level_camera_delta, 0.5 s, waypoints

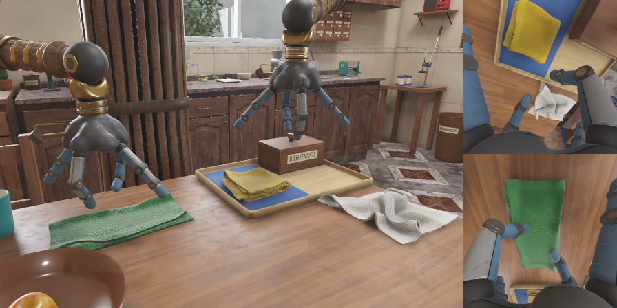R -289 302 662, 0 100 0, 27 0 96, 68, tips 0 -44 179, 146 0 157, 0 44 179, -146 0 157. L 162 199 835, 0 100 -1, -11 1 99, 61, tips 0 41 179, 146 0 158, 0 -40 179, -146 0 157. Base. Camera 389, 0 30 95, 100 0 0

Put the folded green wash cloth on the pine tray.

R527508502500569500500t500500500i500500500m500500500r500500500 L681484551501533500501t500500500i500500500m500500500r500500500 B500500500
